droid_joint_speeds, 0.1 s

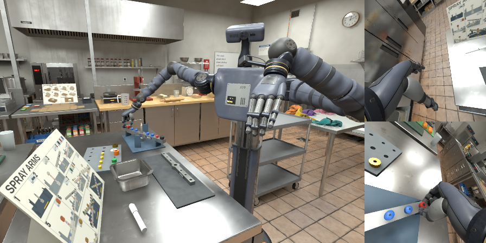R joints 45 115 -96 87 108 -10 11, 233 -754 991, 0 0 -100, 74 -68 0, 7, tips 15 30 124, 16 60 125, 7 45 63, -10 42 56, -22 42 51. L joints 81 49 -53 107 63 -97 47, 563 238 1246, 0 0 -100, -100 0 0, 96, tips 15 12 123, 21 -106 124, 4 -106 125, -13 -107 122, -28 -104 102. Torso joints 808. Base. Camera 1100 383 1392, -77 -58 -26, -60 80 1

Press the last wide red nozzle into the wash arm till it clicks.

[-0.01, 0.00, 0.01, 0.01, -0.01, 0.00, 0.01, 1.00, 0.008, 0.026, -0.009, -0.003, -0.012, -0.001, 0.000, 0.000, 0.000, 0.005, 0.015, -0.007, 0.000, 0.000, 0.000, 0.00, 0.00, 0.00, 0.00, 0.00, 0.00, 0.00, 0.00, 0.000, 0.000, 0.000, 0.000, 0.000, 0.000, 0.000, 0.000, 0.000, 0.000, 0.000, 0.000, 0.000, 0.000, 0.000, 0.000, 0.000, 0.000, 0.00]
